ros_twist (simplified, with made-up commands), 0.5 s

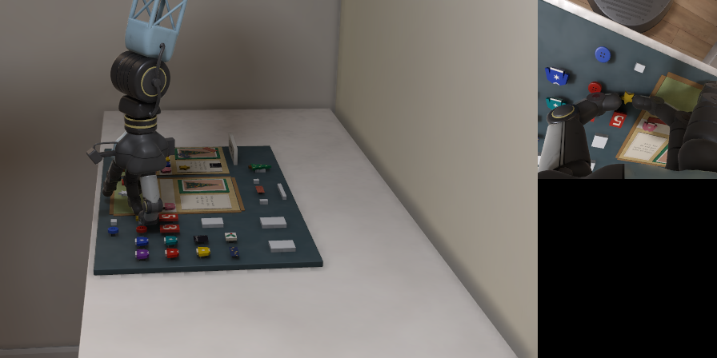R 454 57 877, -1 4 -100, -18 98 4, 16, tips 0 -22 158, 30 121 160, 0 18 160, -30 117 164. Camera 249 -1532 1542, 26 90 -34, 96 -27 3

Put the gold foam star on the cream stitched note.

twist: {linear: {x: 0.048, y: 0.029, z: 0.035}, angular: {x: 0.00, y: 0.00, z: 0.00}}
gripper: {position: 0.013}
thumb: {thumb_x: 0.000, thumb_y: 0.000, thumb_z: 0.000}
index: {index_x: 0.000, index_y: 0.000, index_z: 0.000}
middle: {middle_x: 0.000, middle_y: 0.000, middle_z: 0.000}
ring: {ring_x: 0.000, ring_y: 0.000, ring_z: 0.000}
